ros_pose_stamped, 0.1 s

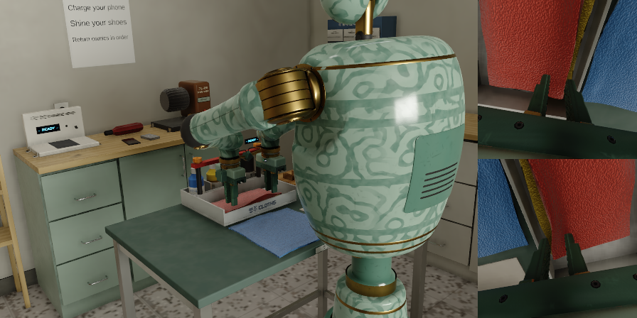R 516 -103 66, 0 0 -100, 100 -1 0, 22. L 515 71 66, 1 0 -100, -100 0 -1, 22. Base. Camera -656 857 610, 79 -55 -27, -59 -81 -5
right_pose: {position: {x: 0.5164, y: -0.1026, z: 0.0658}, orientation: {x: -0.709, y: -0.705, z: -0.002, w: 0.000}}
right_gripper: {position: 0.0219}
left_pose: {position: {x: 0.5147, y: 0.0706, z: 0.0655}, orientation: {x: -0.707, y: 0.707, z: -0.003, w: 0.006}}
left_gripper: {position: 0.0219}
base: {forward: 0.0000, left: 0.0000, turn_left: 0.000}

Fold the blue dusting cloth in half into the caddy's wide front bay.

right_pose: {position: {x: 0.5099, y: -0.0997, z: 0.0822}, orientation: {x: -0.709, y: -0.705, z: -0.002, w: 0.005}}
right_gripper: {position: 0.0459}
left_pose: {position: {x: 0.5083, y: 0.0735, z: 0.0820}, orientation: {x: -0.704, y: 0.710, z: 0.002, w: 0.002}}
left_gripper: {position: 0.0459}
